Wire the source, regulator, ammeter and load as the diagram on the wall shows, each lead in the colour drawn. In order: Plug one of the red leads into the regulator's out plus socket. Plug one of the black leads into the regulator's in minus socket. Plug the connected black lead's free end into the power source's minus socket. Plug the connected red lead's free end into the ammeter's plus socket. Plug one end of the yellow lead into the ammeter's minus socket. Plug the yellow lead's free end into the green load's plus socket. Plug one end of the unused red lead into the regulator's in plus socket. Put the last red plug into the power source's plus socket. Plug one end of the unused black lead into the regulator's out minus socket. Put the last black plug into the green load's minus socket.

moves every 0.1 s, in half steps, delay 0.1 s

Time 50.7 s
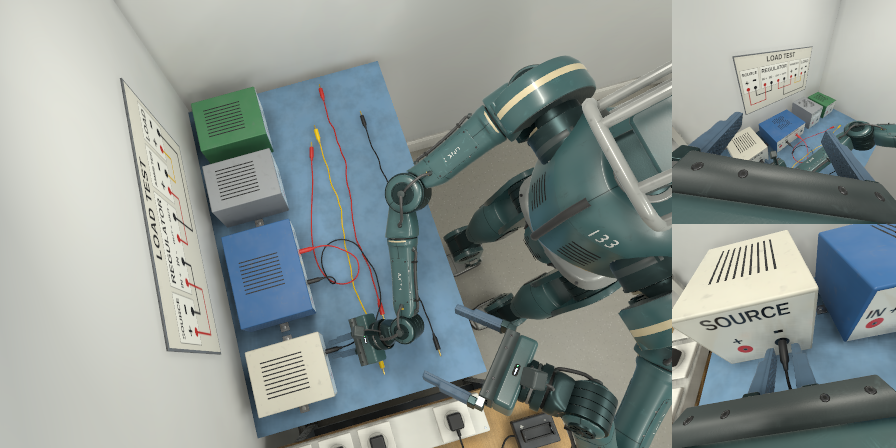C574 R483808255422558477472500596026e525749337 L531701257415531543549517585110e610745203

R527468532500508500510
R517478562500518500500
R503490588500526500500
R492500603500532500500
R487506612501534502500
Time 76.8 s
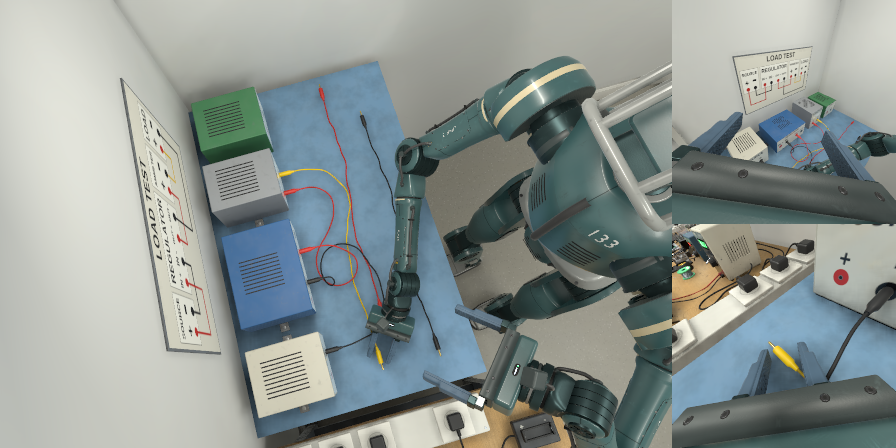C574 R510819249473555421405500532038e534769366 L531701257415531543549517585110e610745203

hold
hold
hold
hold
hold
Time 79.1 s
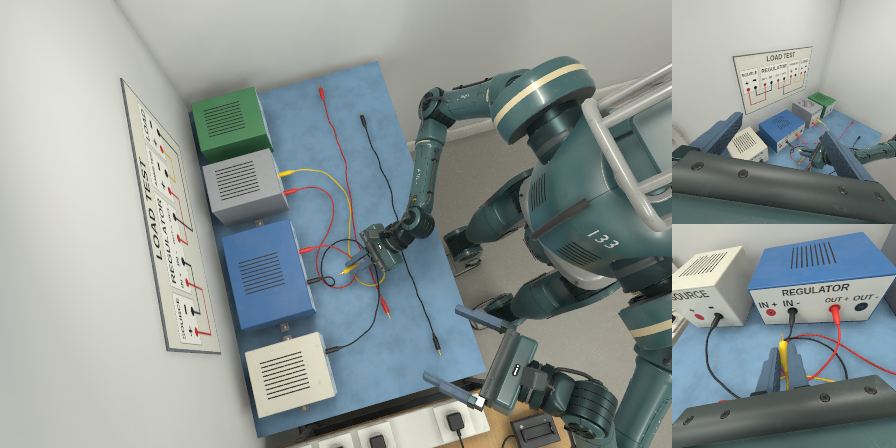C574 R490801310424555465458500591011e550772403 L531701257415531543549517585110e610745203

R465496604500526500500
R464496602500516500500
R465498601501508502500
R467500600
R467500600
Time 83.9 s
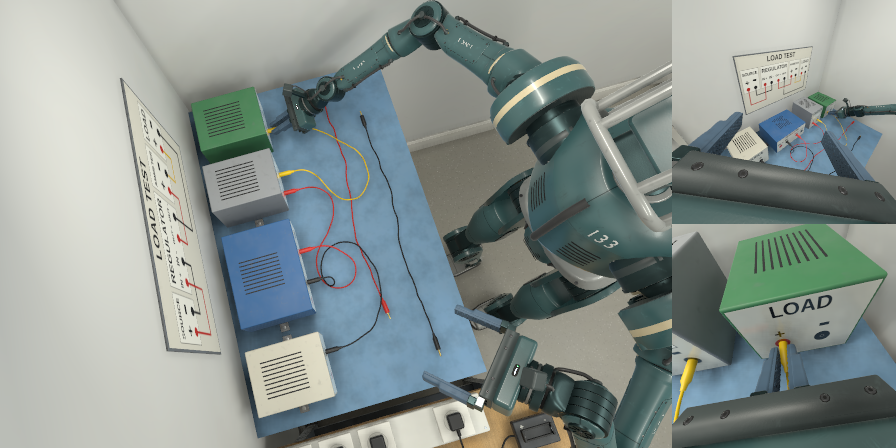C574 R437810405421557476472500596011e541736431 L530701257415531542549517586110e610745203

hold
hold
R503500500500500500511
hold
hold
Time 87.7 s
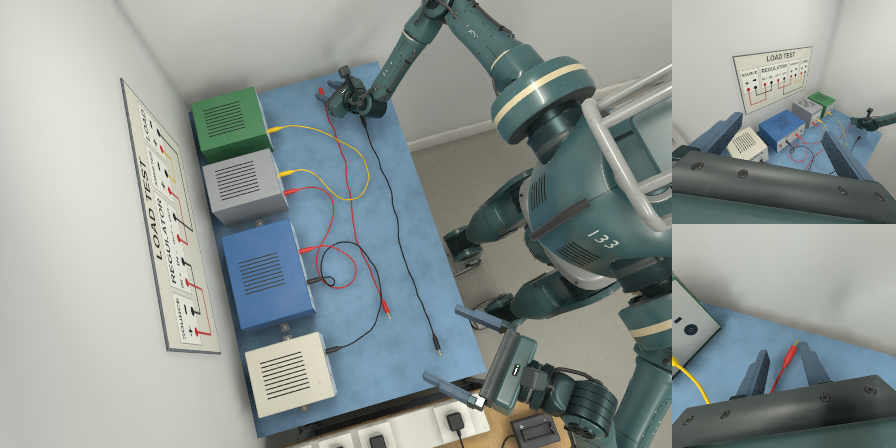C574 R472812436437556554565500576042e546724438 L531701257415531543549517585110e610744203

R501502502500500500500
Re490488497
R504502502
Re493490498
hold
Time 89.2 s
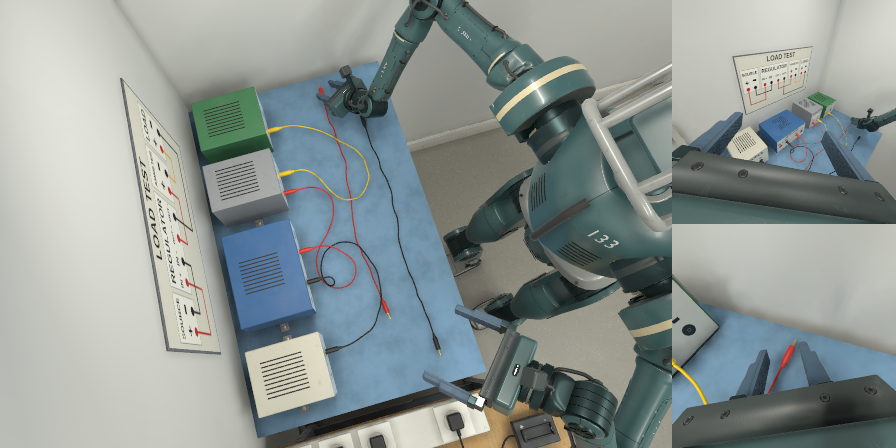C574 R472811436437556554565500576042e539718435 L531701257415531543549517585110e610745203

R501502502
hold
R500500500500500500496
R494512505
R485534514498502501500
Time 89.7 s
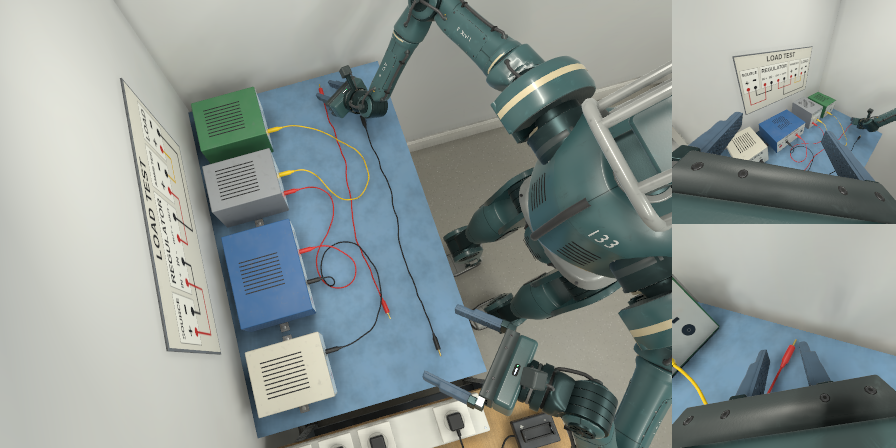C574 R472812437437556554565500576038e538719434 L531701257415531543549517585110e610745203

R482546516
R485546514
R492532509
R496514505
hold
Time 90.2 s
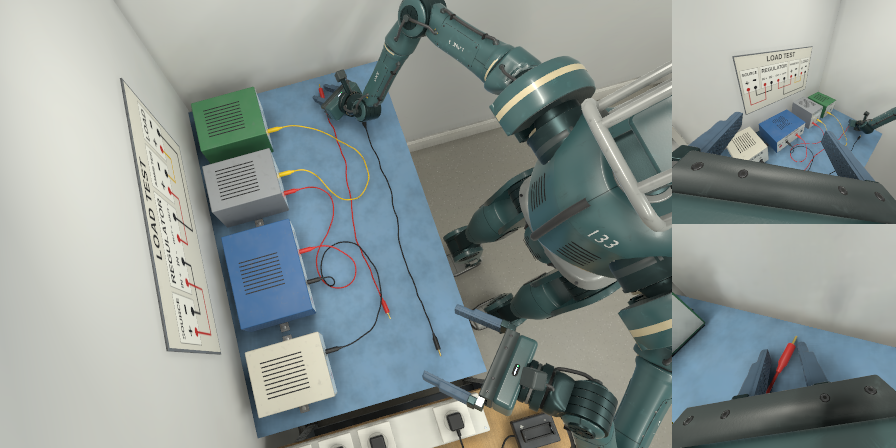C574 R469822440437556554566501576038e534725429 L531701257415531543549517585110e610744203

hold
R498504501500500497462
hold
hold
R505504506502502499500
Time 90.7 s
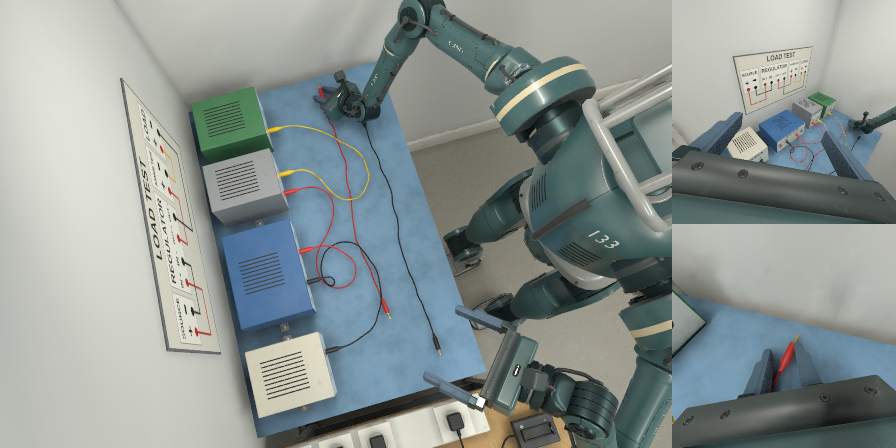C574 R468822439437556554565501576021e534725429 L531701257415531543549517586110e610745203

hold
hold
hold
hold
R503482498499490498500
R505460486499480498500
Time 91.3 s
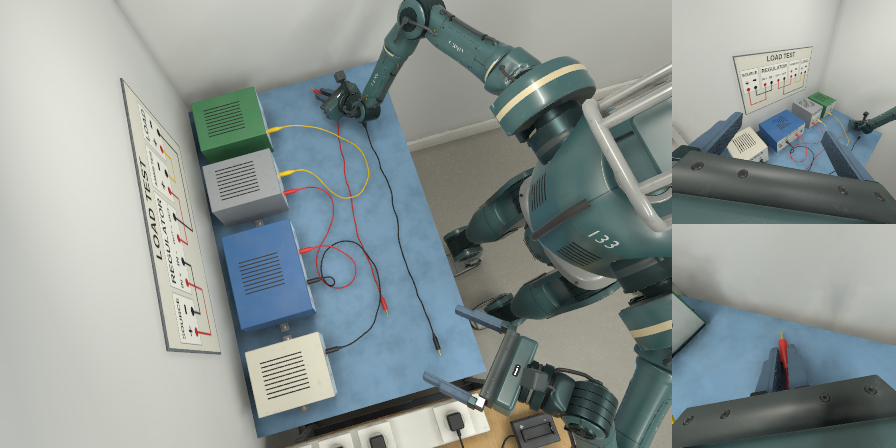C574 R468821439437556554565500576011e535723430 L531701257415531543549517585110e610745203

R507440462500472500500
R512434439500466500500
R514438425500464500500
R516446418500462500500
R518460417500462500500
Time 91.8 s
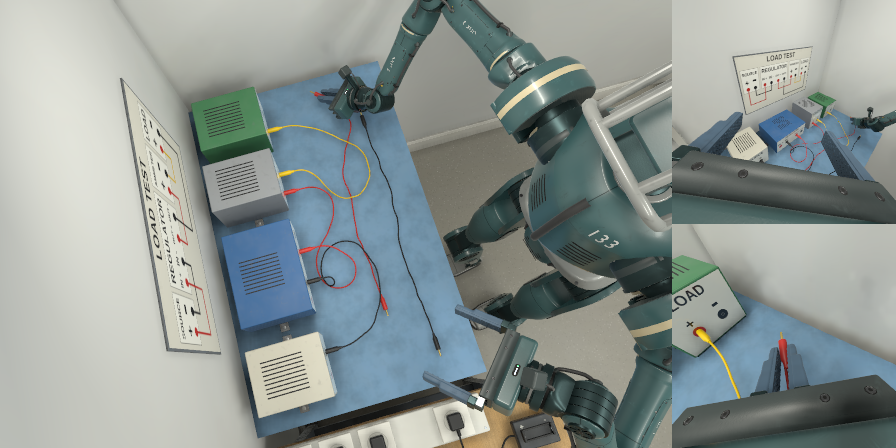C574 R472805425424556533540500592011e547713440 L531701257415531543549517585110e610745203

R517472415498462501500
R517484410497462500500
R518488404499464498500
R520488403500464500500
R521488402500462500500
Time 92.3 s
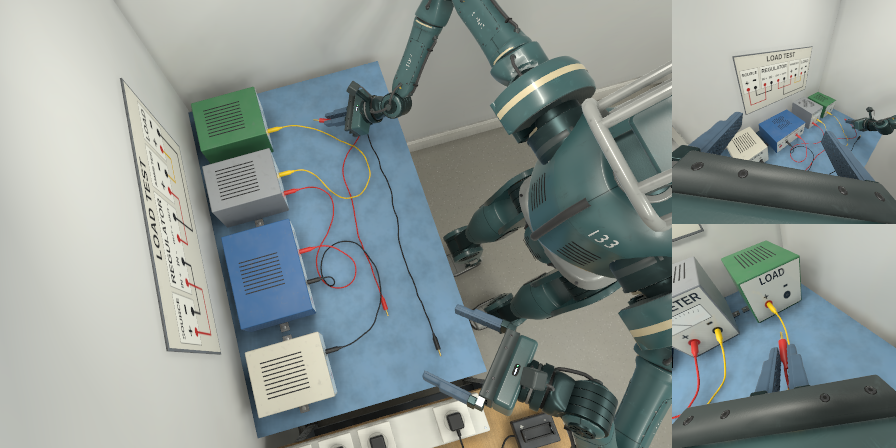C574 R477798400417556504505500600011e549711441 L531701257415531543549517585110e610745203

R520490400500462500500
R520494400499464498500
R521498397499472498500
R521500397500484500500
R518504394500492500500e434538452
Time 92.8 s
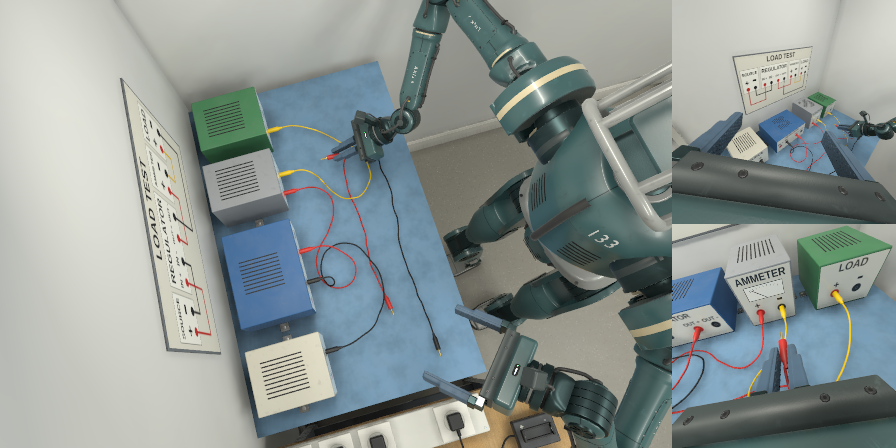C574 R483796372420556478474500597011e542716437 L531701257415531543549517585110e610745203

R515510394
R514510395
R517512395
R515512394
R515514394
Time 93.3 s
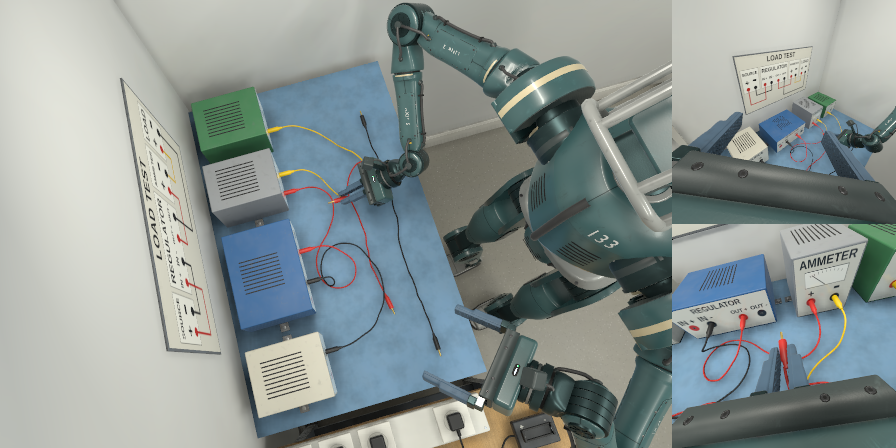C574 R488799343420556477472500596011e523729417 L531701257415531542549517585110e610744203

R513516393
R508518394e463542398
R505520394e473540393
R503522393e483538398
R497524400e493534403
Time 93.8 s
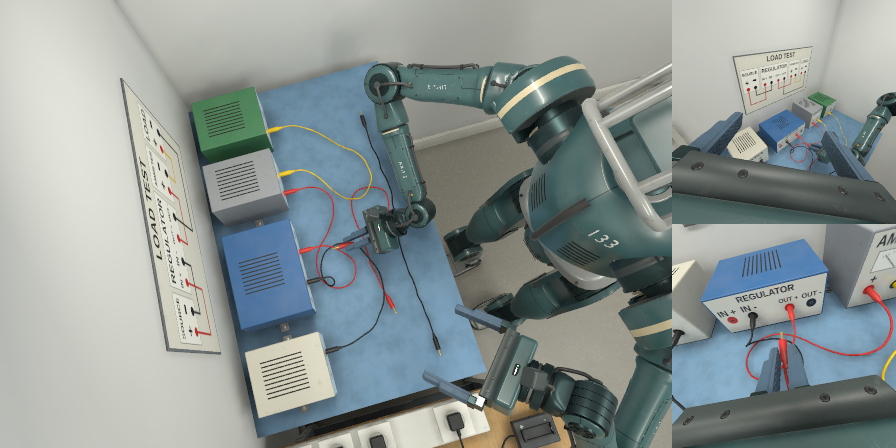C574 R490804313420556477472500596011e514741388 L531701257415531542549517585110e610744203

R488520407
R474516422
R462514439
R455510454
R459508466
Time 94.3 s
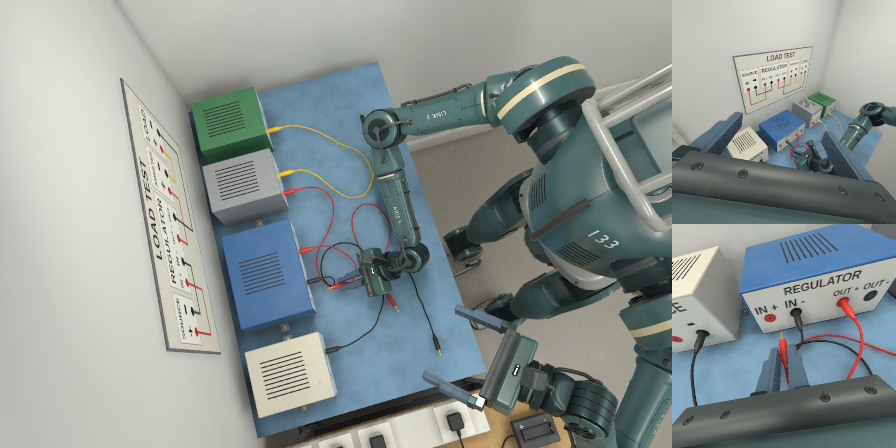C574 R484808291420556477472500596011e514746370 L531701257415531542549517585110e610744203

R475504484
R492500496
hold
hold
hold
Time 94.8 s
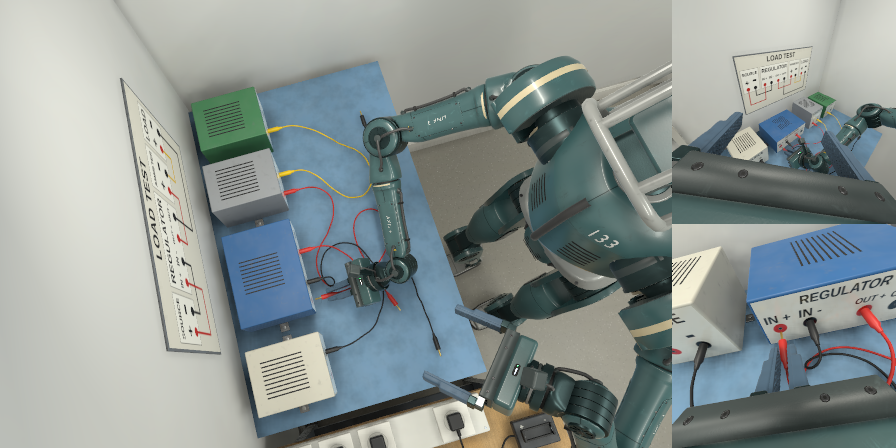C574 R479809288421556477472500596011e514746368 L531701257415531543549517585110e610745203

hold
hold
hold
hold
hold
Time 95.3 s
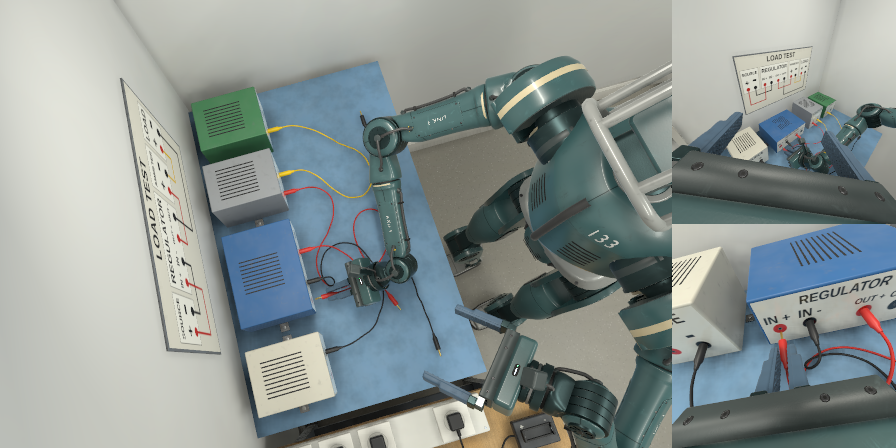C574 R479809288421556477472500596011e514746369 L531701257415531543549517585110e610745203

hold
hold
hold
hold
hold
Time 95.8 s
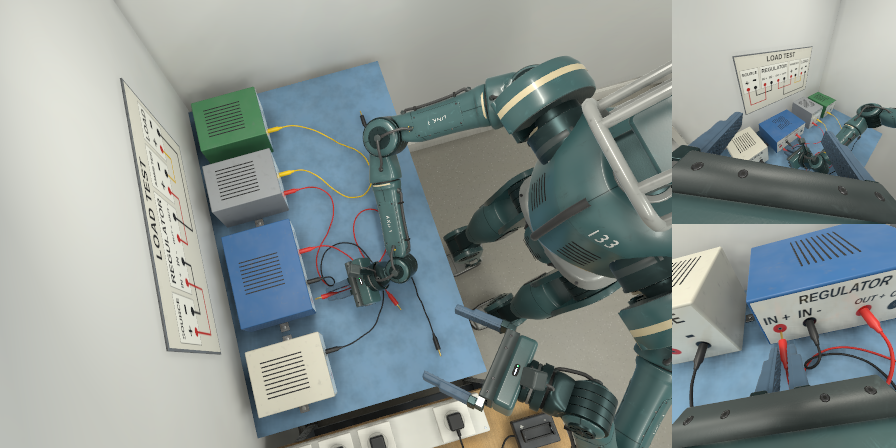C574 R479809288421556477472500596011e514746369 L531701257415531543549517585110e610745203

hold
hold
R498502497498500504500
R495502496498502507500
R492502496
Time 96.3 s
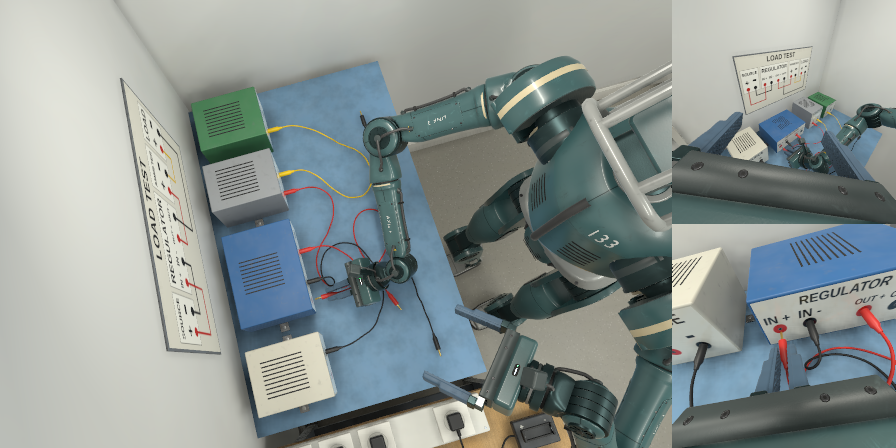C574 R479809288419554476472500596011e515746368 L531701257415531543549517585110e610745203

R489500496
R486500495
R485500496
R489498496
hold
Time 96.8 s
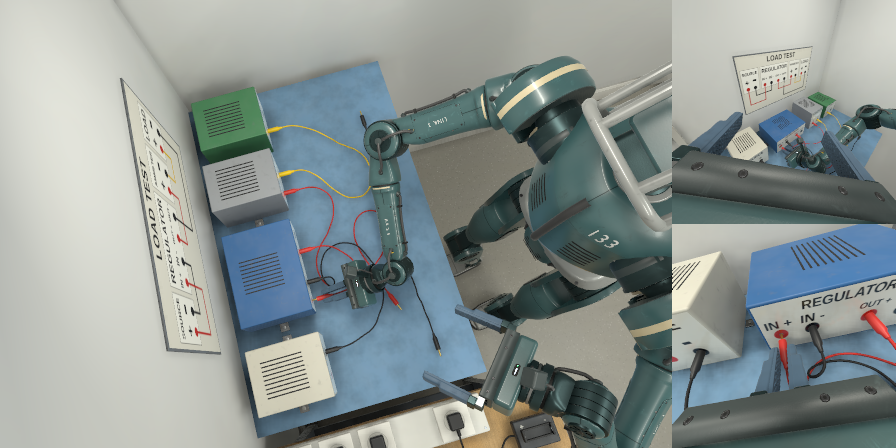C574 R476809287419554477473500596011e515746367 L531701257415531543549517585110e610745203

hold
hold
hold
hold
R486498495
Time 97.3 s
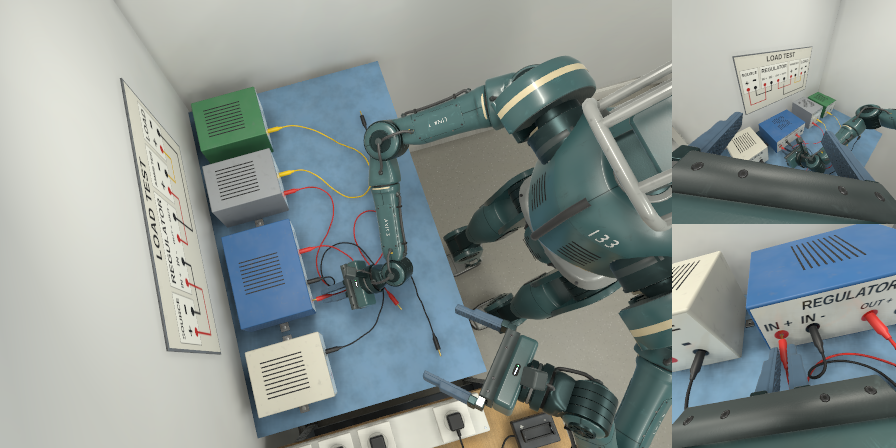C574 R476809287419554477473500596011e515746367 L531701257415531543549517585110e610745203

R478500494
R474498492
R472498493
R472498493
hold
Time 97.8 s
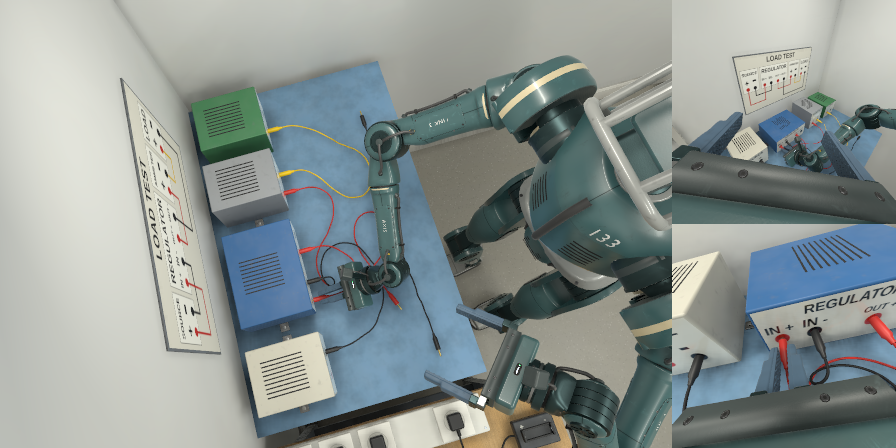C574 R473809286419555477473500596011e515746366 L531701257415531542549518585110e610745203

hold
R484498495
R492498499
R501498502
R504498502
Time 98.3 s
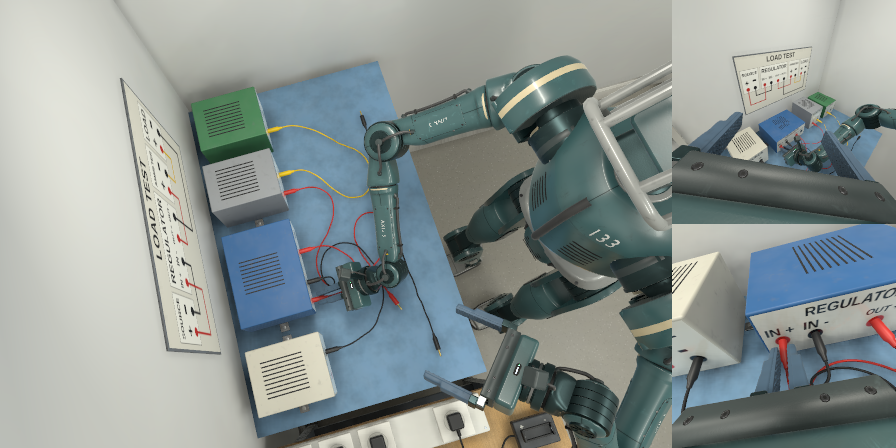C574 R473809286419555477473500596011e514746366 L531701257415531542549517585110e610745203

hold
hold
R503498500500500500511
hold
hold
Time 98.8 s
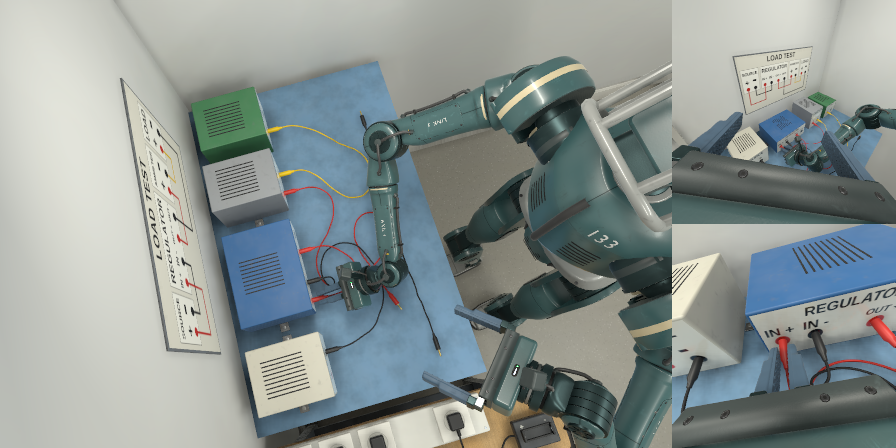C574 R474809286419554477473501596021e515746366 L531701257415531543549517585110e610744203

hold
R511492504501500502504
R529476508
R543470510500494500521e492486519
R549480508499484498500e490484527
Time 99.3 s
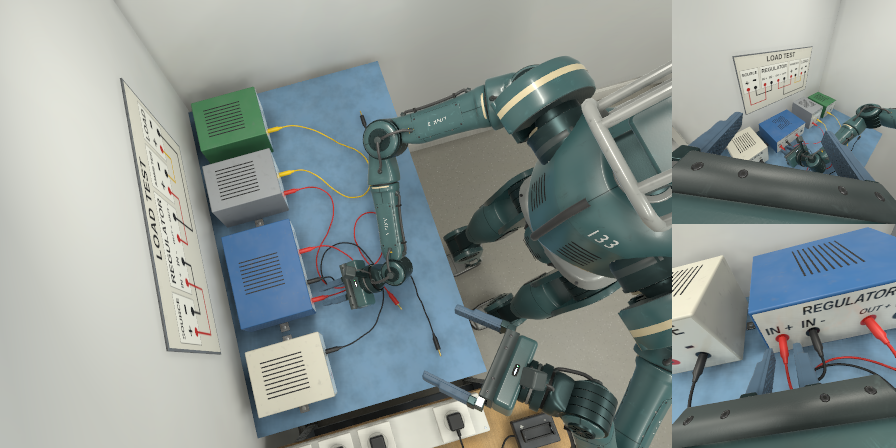C574 R478806287419553476472500596030e514744369 L531701257415531543549517585110e610745203

R546494505502474499500
R543500500502468499500
R542504499500464500500
R543506500500462500500
R544508502500462497500
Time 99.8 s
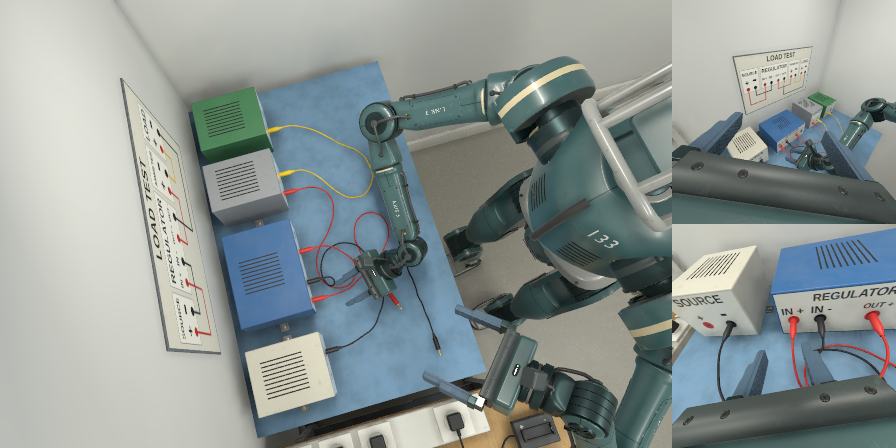C574 R491805288429554455446499584047e512741379 L531701257415531543549517585110e610745203

R546508501500464497500
R547508502502464499500
R547508502502462499500
R547508502500462500500
R548510504500464500500
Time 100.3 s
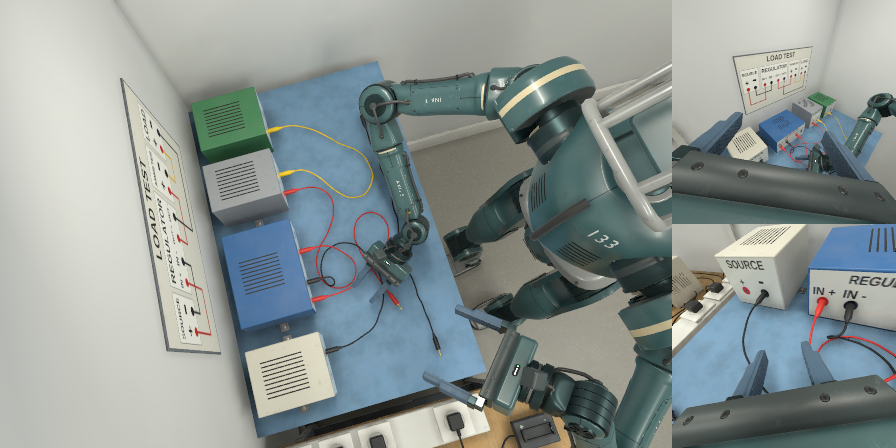C574 R504807289449555434420499560047e512738388 L531701257415531543549517585110e610745203

R549510506502464499500
R548508504500464497500
R546508505500464497500
R544506505502468499500
R535504504500474500500
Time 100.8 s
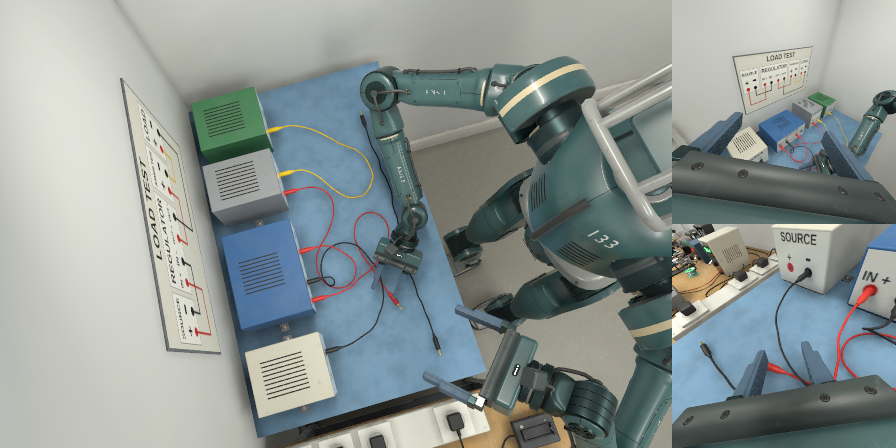C574 R517809291475556421405499530047e513735393 L531701257415531543549517585110e610745203

R521504502500484500500
R508502501500492500500
hold
hold
hold
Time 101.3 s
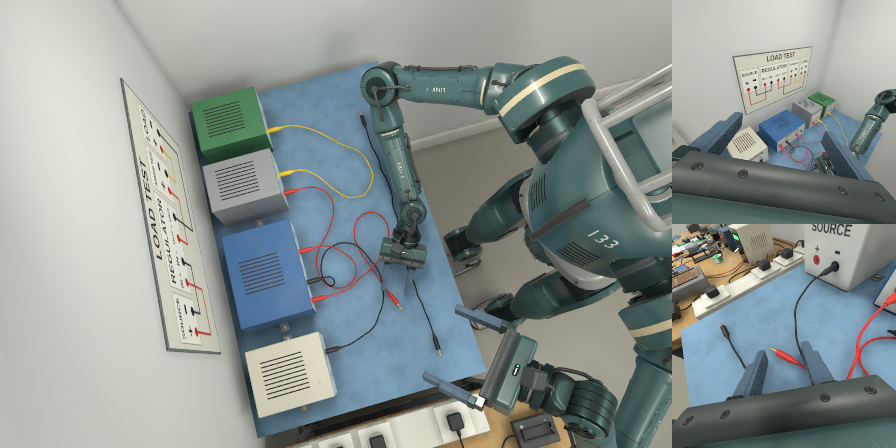C574 R521810291483556419402499519047e513735395 L531701257415531543549517585110e610745203

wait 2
R499520488502500499496
R499542478500500497500
R499546478
R499540486
R501524492
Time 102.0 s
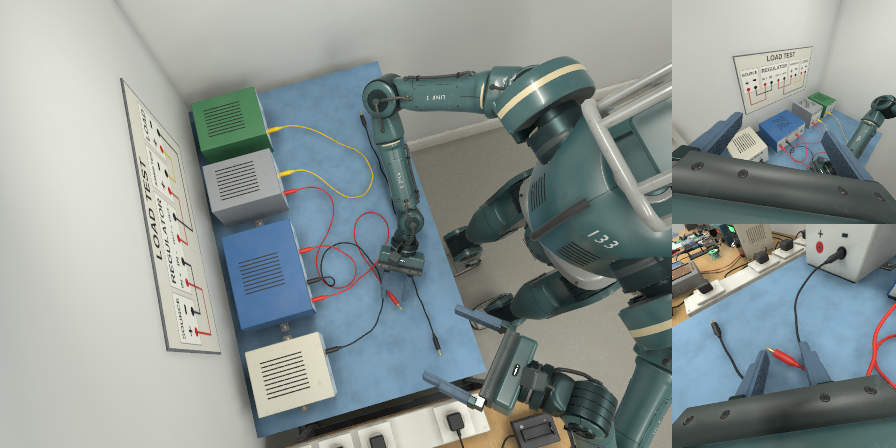C574 R521819287484556419402501519043e515742390 L531701257415531543549517585110e610745203

R500508497
R500504500500500500460
R500504500502500499460
R502504499502498499460
R506504498500498497467
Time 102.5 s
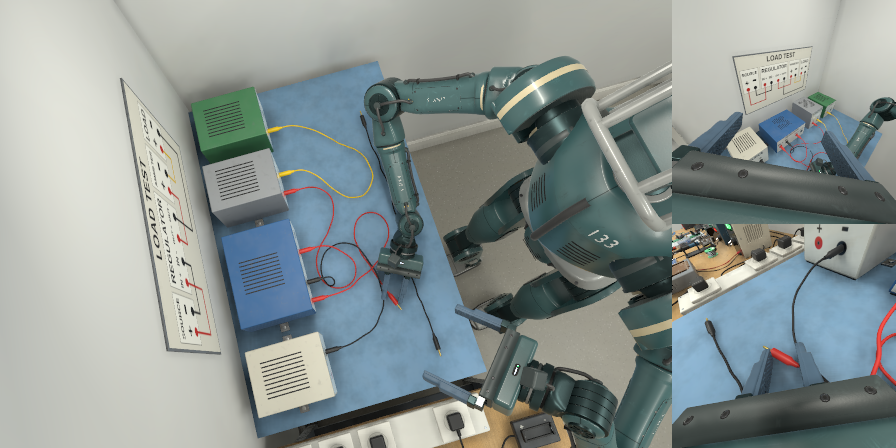C574 R520819286483556419402500520024e515743389 L531701257415531543549517585110e610745203

hold
hold
hold
R508504501502498499500
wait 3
R503488498500508497500e492488489
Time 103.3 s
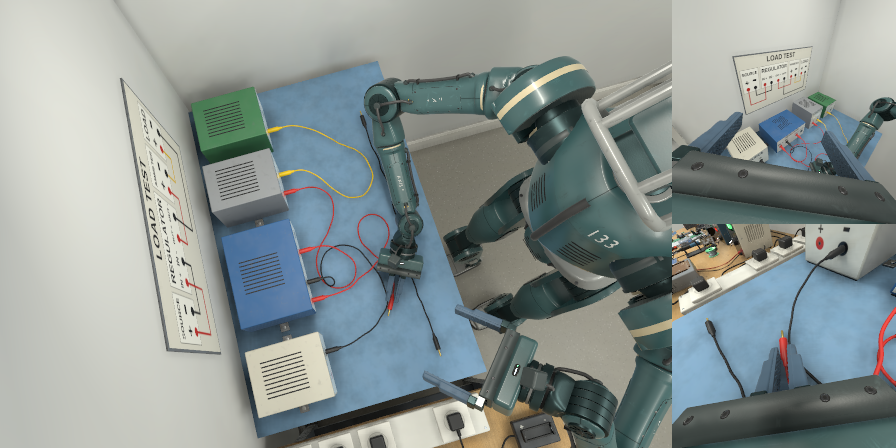C574 R520819286483556419402499520011e515743389 L531701257415531543549517585110e610745203

R498472491500518497500
R487462472500528500500
R482462459501532502500
R478466447501534502500
R477472442500536500500
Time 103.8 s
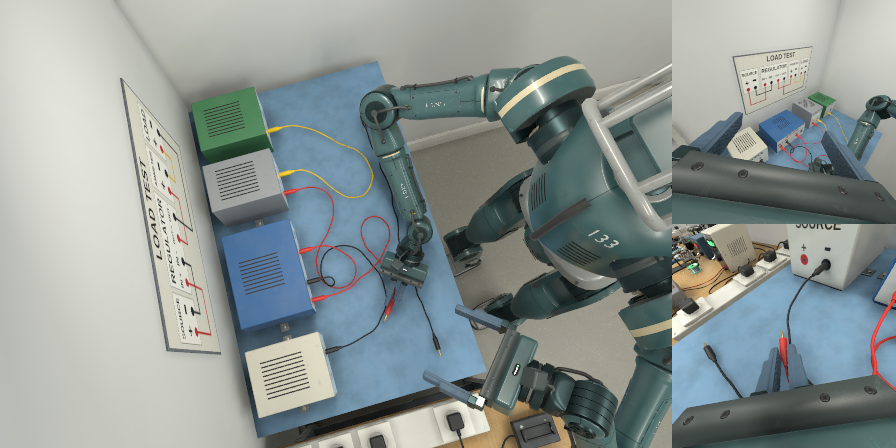C574 R517811280467557425409500541011e512740378 L531701257415531542549517585110e610745203

R477480442500536500500
R478488444501536502500
R478494441501536502500
R477496440500536500500
R477498442500536500500
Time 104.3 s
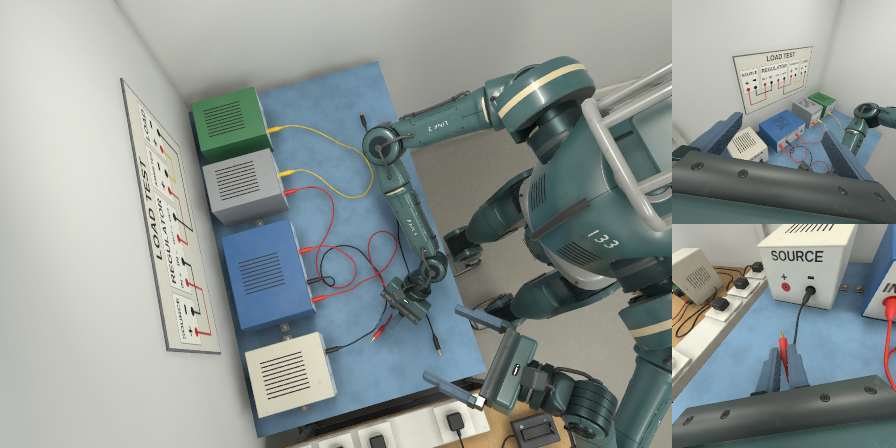C574 R511807263443557440428500569011e516746357 L531701257415531542549517585110e610745203

R475500446500534503500
R472502449500534503500
R464504452500534500500
R458506457500534500500
R452506463500532500500
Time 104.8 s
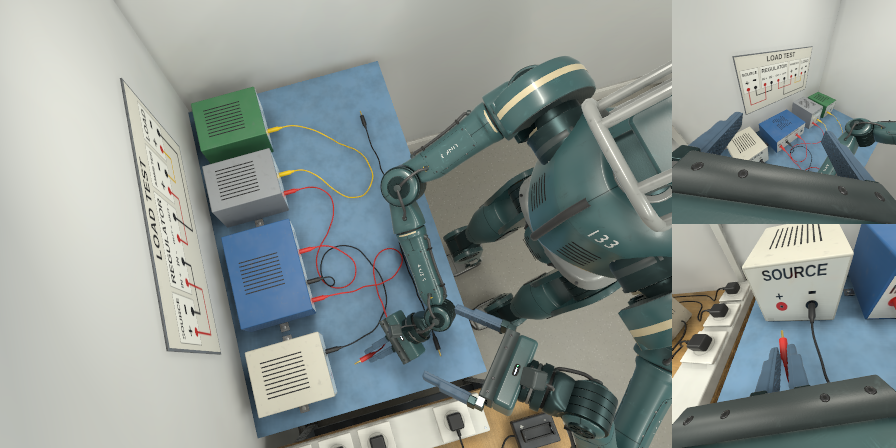C574 R502808249427557463455500589011e527751336 L531701257415531542549517585110e610744203

R457506472500526500500
R468506481500518500500
R484502492500510500500
hold
hold
